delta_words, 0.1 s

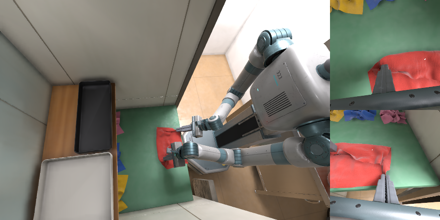R 213 1032 312, -68 73 3, 4 0 100, 2. L 124 1018 124, -35 93 -5, -13 0 99, 0. Base. Camera 1850, 11 91 40, 99 -12 0

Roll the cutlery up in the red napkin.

R down 3 tipaway 0 open 1 L right 15 down 5 away 1 tipleft 3 B500500500
